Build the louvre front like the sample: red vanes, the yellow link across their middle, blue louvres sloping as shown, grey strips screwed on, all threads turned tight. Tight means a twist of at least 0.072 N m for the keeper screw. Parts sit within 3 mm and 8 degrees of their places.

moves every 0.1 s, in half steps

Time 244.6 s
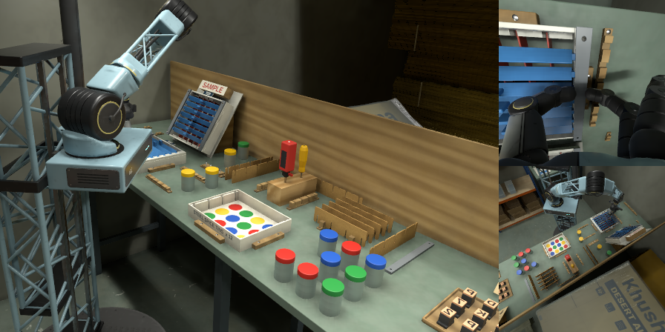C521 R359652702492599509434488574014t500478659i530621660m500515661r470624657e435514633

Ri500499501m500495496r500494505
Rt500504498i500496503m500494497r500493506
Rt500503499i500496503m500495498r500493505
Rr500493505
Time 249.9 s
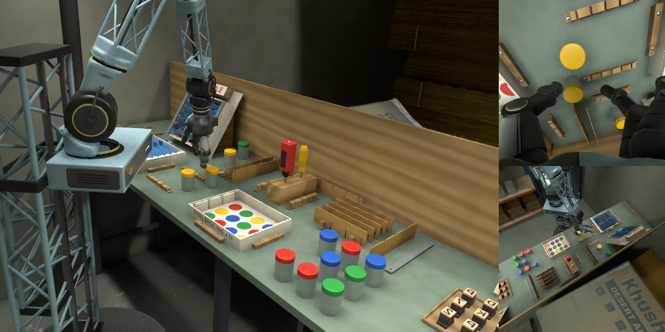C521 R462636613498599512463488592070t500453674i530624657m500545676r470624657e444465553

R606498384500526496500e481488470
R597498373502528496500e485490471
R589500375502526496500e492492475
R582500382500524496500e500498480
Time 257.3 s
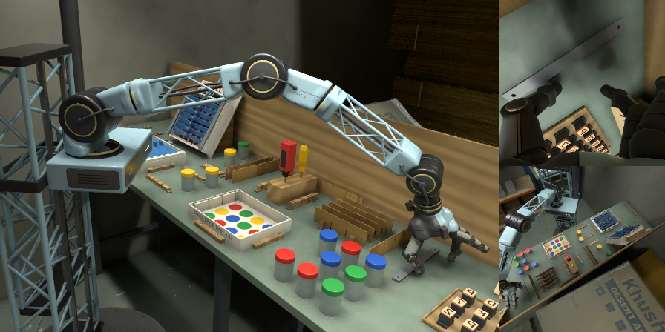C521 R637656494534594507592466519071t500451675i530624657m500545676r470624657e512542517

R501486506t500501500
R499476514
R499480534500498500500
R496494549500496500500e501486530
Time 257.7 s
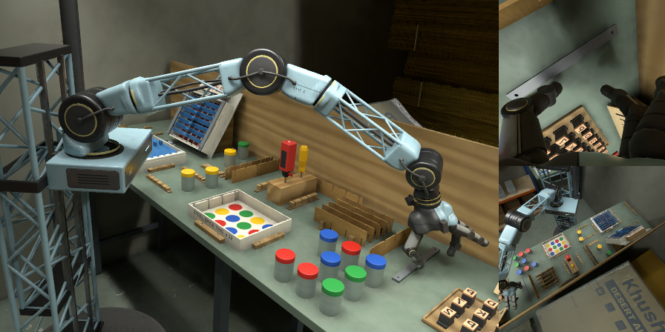C521 R636653497534594507592465520071t500452675i530624657m500545676r470624657e512539519

R498508542500496500500e503496528
R498512526
R501518510500498500500
R500518502
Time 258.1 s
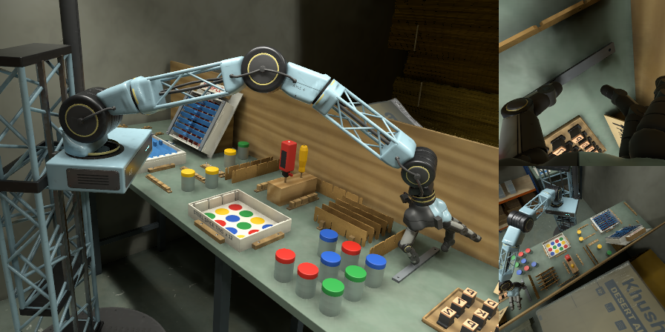C521 R636655504534594508591465522071t500452675i530624657m500545676r470624657e512539523

R500512498
hold
hold
R503510490t500498500
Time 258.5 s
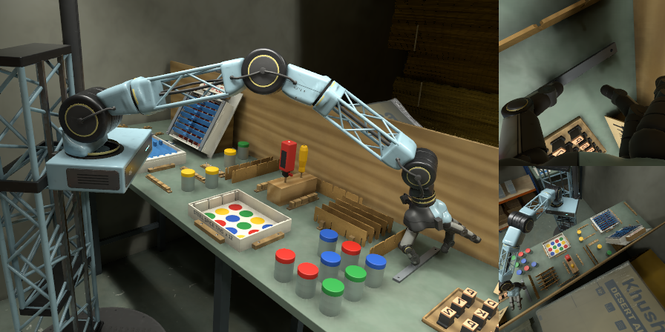C521 R636655503533594508591466522069t500454674i530624657m500545676r470624657e512540523

R506510479
R507510471
R509508471t500496501
R508508473t500495501
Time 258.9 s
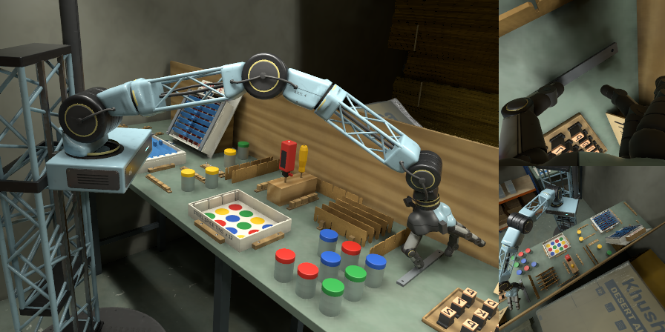C521 R638656499533594508592466522067t500455674i530624657m500545676r470624657e513543520

R508508477t500494501
R505508484t500494501
hold
hold
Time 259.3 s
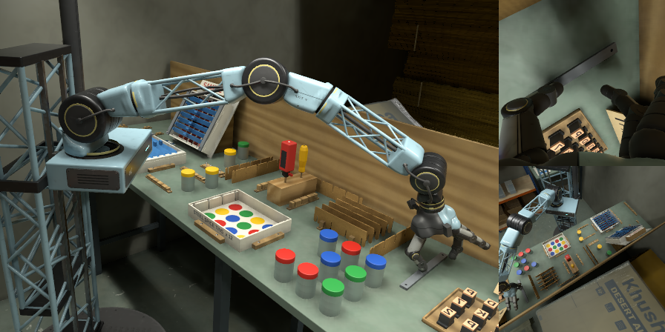C521 R639656496533594508592466522068t500454674i530624657m500545676r470624657e513545518

Rt500494501
hold
Rt500493502
R500508498t500498498m500498497
R500500498t500503492m500495492
R500490498t500508487m500492487
R500474500500506500500t500511486m500491487
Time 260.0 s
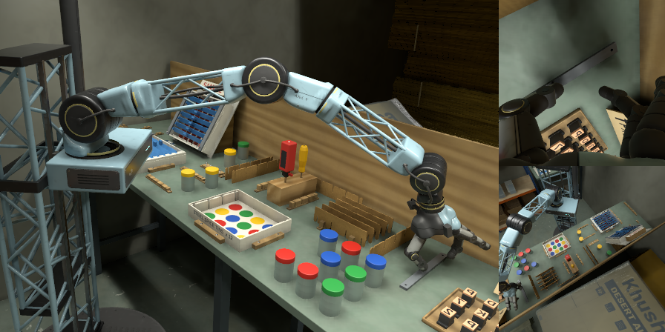C521 R639655496533594508591466522059t500457668i530624657m500539669r470624657e513544518

R498466504500514502500t500510490m500490491
R499478508502526504500t500507494m500490496
R497492506502536504500t500504498m500497499
R497500508501542506500t500503500m500497500
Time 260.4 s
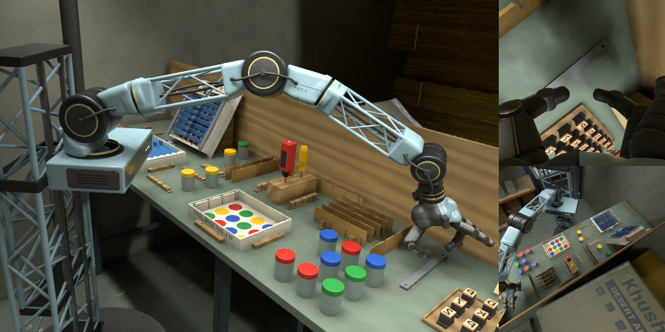C521 R638650496532595503595468505037t500468657i530624657m500529660r470624657e513541523

R497500510501544506500t500503501m500497500
R497500512501544506500t500493505i500500501m500497499
R497500508501544506500t500503501m500498500
R499500508501544508500t500503500
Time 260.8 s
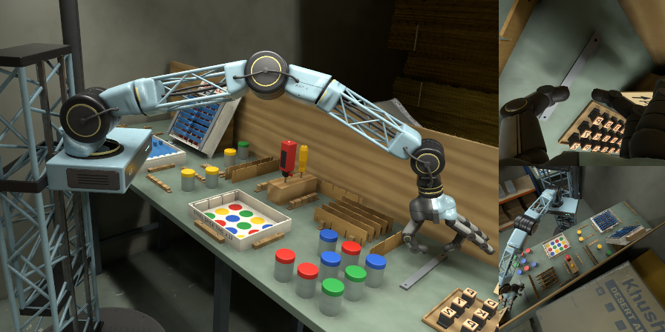C521 R638650498528596495592472473037t500467659i530625657m500526660r470624657e514544531

R499502510501544508500
R499500508501544506500
R497500508501544506500
R497502508501542506500i500500499
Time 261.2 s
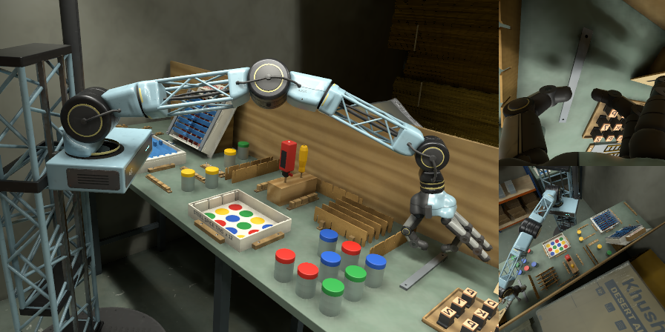C521 R637650500520597488580477444032t500471658i530624657m500526660r470624657e516551536

R499510506501538506500
R500524504500526504500i500501499
R498538502500512502500
R500536500
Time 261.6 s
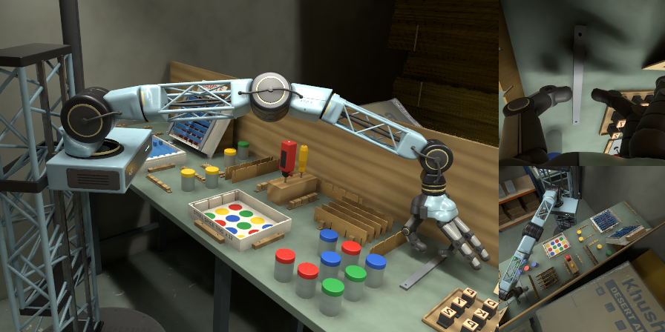C521 R637655501514598485568479429031t500472658i530625656m500526660r470624657e517559536

R500522502
R500510500
R498504500500500500500
hold
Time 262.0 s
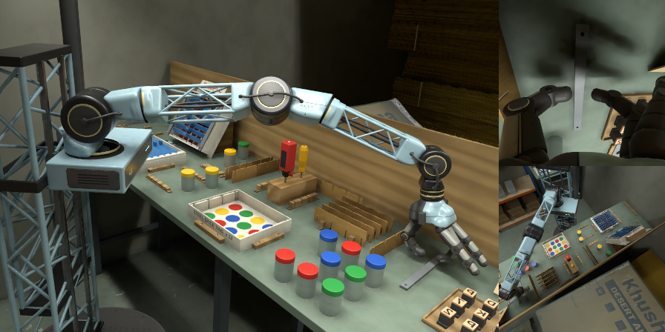C521 R637658501514598485568479429031t500472658i530625657m500526660r470624657e518561536

hold
hold
R500510500
R500520500
R500526500500502500500
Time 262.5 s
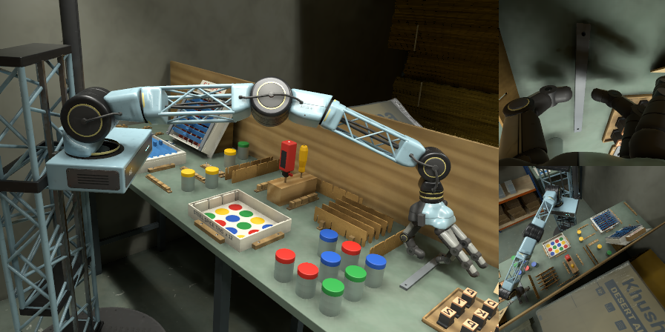C521 R637660501514598485568479429031t500472658i530625657m500526660r470624657e518562536

R502522500
R502518500
R500516500
R498512500
